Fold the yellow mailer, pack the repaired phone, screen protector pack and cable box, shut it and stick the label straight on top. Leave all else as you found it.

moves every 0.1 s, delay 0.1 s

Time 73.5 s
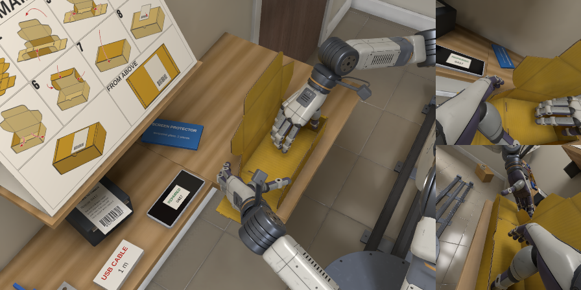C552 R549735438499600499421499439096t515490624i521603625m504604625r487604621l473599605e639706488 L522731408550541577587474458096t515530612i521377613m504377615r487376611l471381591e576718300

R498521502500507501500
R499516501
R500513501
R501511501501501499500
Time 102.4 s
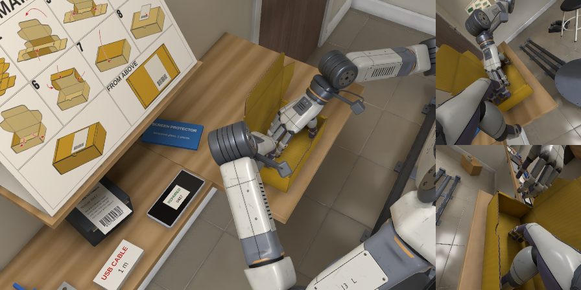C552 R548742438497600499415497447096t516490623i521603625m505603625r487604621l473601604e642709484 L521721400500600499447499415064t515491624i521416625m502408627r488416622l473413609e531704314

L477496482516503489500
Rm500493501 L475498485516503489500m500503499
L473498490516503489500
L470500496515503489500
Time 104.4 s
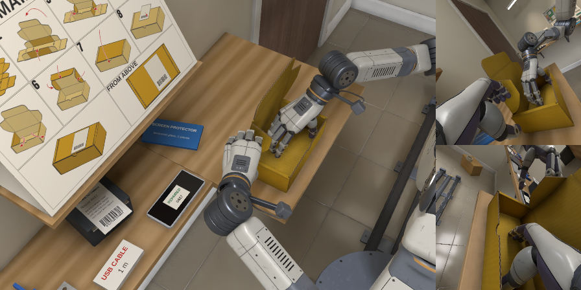C552 R548742438497600499415497447096t516490622i521603625m504603625r487604621l473601604e643709485 L519718408511581558485559421058t515491624i521417625m503418625r488416622l473413609e558716306

L498501472
L497502472
L498502481
Li500501500
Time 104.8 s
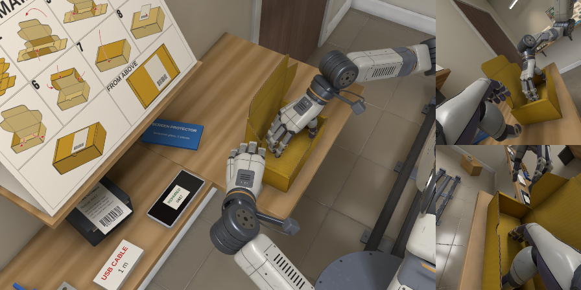C552 R548742438497600499415497447096t516490623i521603625m504603626r487604621l473601604e643709485 L519718399510581558486559421061t515491624i521413625m504416625r488416622l473413609e563715298

Li500503500
hold
Rm500495501
hold
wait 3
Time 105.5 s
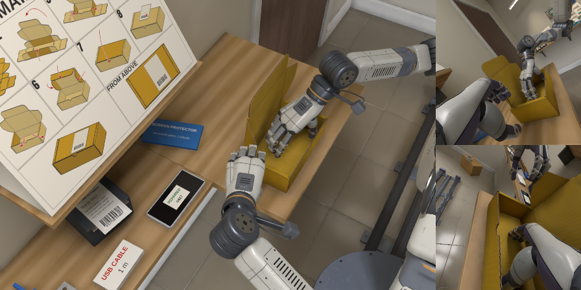C552 R548742438497600499415497447096t516490623i521603625m504603625r487604621l473601604e643709485 L519718398511581558485559421060t515491624i521415625m504416625r488416622l473413609e564714297

hold
Rm500496501
hold
Re504500495 L499498501e502499502
Re505497495 L499494501e502495502
R502512501m499496501e505493494 L499490501500499500500e502490501
Re505490495 L499487501e501486500
Re506487494 L499484501e500483500
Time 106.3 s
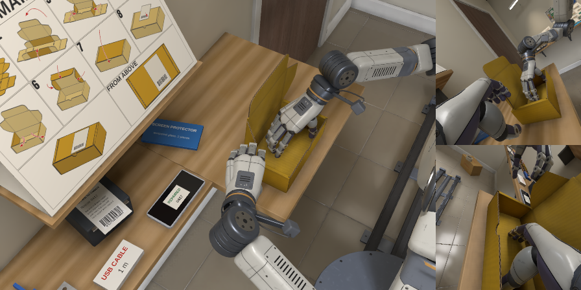C552 R548742438497600499415497447096t516490623i521603625m504603625r487604621l473601604e643708484 L519716398510581558486559421060t515491624i521415625m504416625r488416622l473413609e564712298

Re506485494 L499481501e500480500
Re506483493 L499480501e500478500
Re506482492 L499479501e500477500
Re505482492 L499478500e500477501
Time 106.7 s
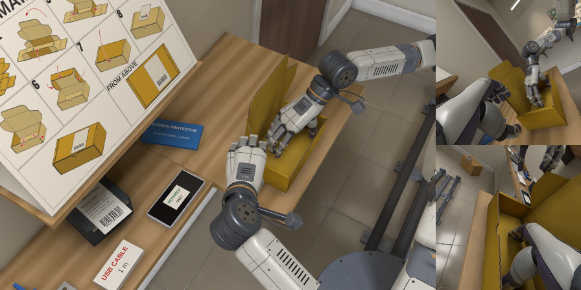C552 R548742438497600499415497447096t516490623i521603625m504603625r487604621l473601604e644702482 L519709398510581558486559420060t515491624i521415625m504416625r488416622l473413609e564705297

Re504482492 L499478501e500477501
Re504482493 L498479501e500478501
R502511501m499497502e503484493 L498481501e499479500
Re502486493 L498482501e499481500
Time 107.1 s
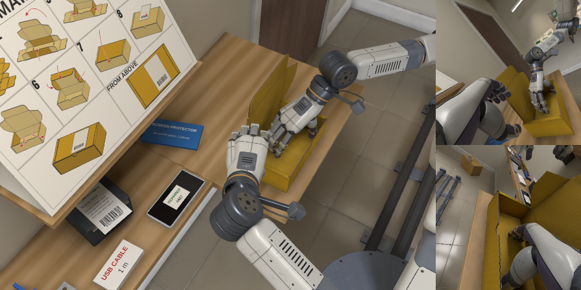C552 R548742438497600499415497447096t516490623i521603625m504603625r487604621l473601604e645694480 L519700398510581558486559420060t515491624i521415625m504416625r488416622l473413609e564696297

Re502488494 L499485501e500484500
Re501490495 L499488501e500487501
R502511501 L499492500e500491500
Le499495500
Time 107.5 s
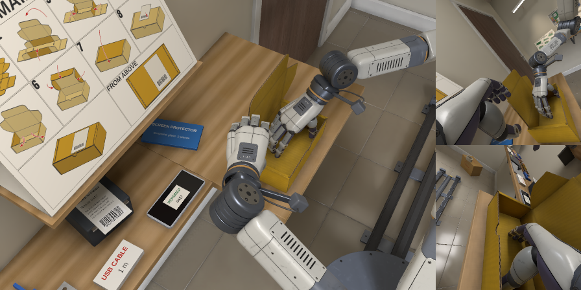C552 R548742438497600499415497447096t516490623i521603625m504603626r487604621l473601604e646689478 L520694398510581558486559420060t515491624i521415625m504416625r488416622l473413609e564690297

Rm499498501 L498499501
L498500501
hold
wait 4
Rm499499501 L496502500497494499500t500496500i500504500m500503500r500504500l500505500
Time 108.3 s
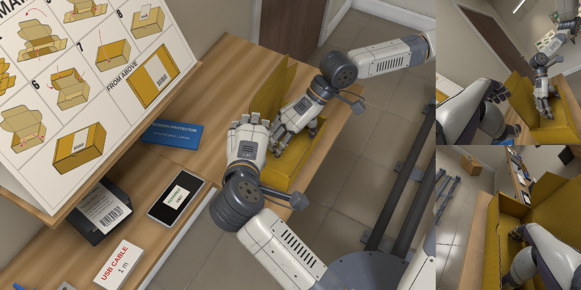C552 R548742438497600499415497447096t516490623i521603625m504603625r487604621l473601604e646688478 L519692398510581558486559420060t515491624i521415625m504416625r488416622l473413609e564688297

L493502499495487499500t500497500i500505500m500505500r500506500l500506500
L491502498494482500500t501489500i499505500m500503500
L491501499494482500500t500496500i500504500m500504500r500504500l499505500
L490501501494481501500t500496500i500505500m500505500r500505500l499506500
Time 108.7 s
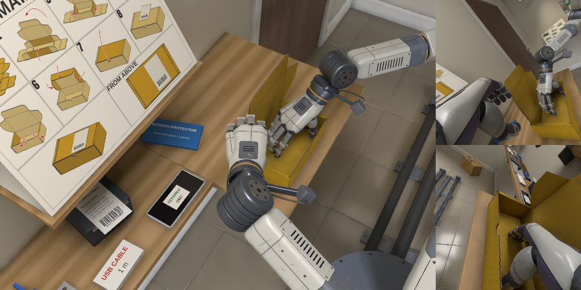C552 R548742438497600499415497447096t516490623i521603625m504603625r487604621l473601604e646688478 L517693397503584555497555416052t515487624i521420625m504420625r488421622l473419609e567688295

L490499505494482501500t500497500i500505500r500505500e512506508
L491498510493482502500i500505500m500505500r500504500
L492496515493482502500t500496500i500504500m500504500
L492495518492482502500t500491499i500504500
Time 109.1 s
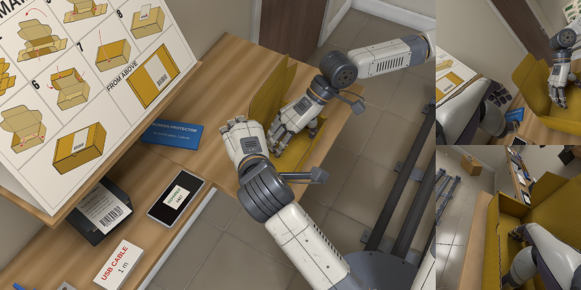C552 R548742438497600499415497447096t516490623i521603625m504603625r487604621l473601604e646687478 L514693398489588547517548414041t515481624i521425625m504425625r488426622l472424609e571690298

Rm499500500 L491493520492482502500t501477495i499511498m500506499
L491493520492482503500t500496500i500503500m500502500
L491494520492483503500t500506501i500497500m500499500
L491493520492483503500e498510544
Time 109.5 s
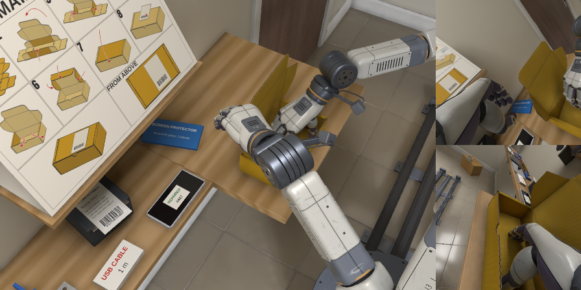C552 R548742438497600499415497447096t516490623i521603625m504603625r487604621l473601604e646687478 L511691404477591534537540416018t516465622i521434624m504430625r488427622l472425609e573696312

Rm499500501 L491494519493484503500e491506536
L493496513495489502500e492502522
L496499506498495501500e495501509
Rm499500502 Le499500501
